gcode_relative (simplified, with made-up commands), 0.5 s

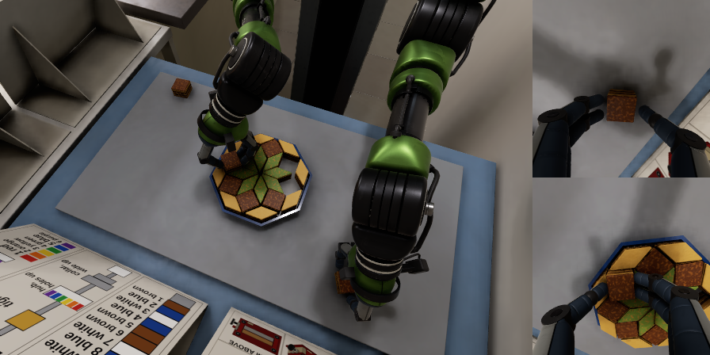R 536 -71 64, 0 0 -100, -71 71 0, 33, tips 0 -26 145, 12 25 146, -12 25 146. L 673 235 43, 0 0 -100, 91 42 0, 47, tips 0 33 146, 12 -32 147, -12 -31 146. Base. Camera 783 116 587, -41 -17 -90, -39 92 0

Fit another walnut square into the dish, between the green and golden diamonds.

T1 G91 G1 X0.0 Y0.0 Z0.0 A0.0 B0.0 C0.0 S35.4
T1 M100 (thumb) 0.0 -3.6 0.5
T1 M100 (index) 0.0 3.6 0.4
T1 M100 (middle) 0.0 3.6 0.4
T2 G91 G1 X0.0 Y0.0 Z0.0 A0.0 B0.0 C0.0 S35.6
T2 M100 (thumb) 0.0 -7.5 0.8
T2 M100 (index) 0.0 6.7 0.0
T2 M100 (middle) 0.0 5.6 0.0
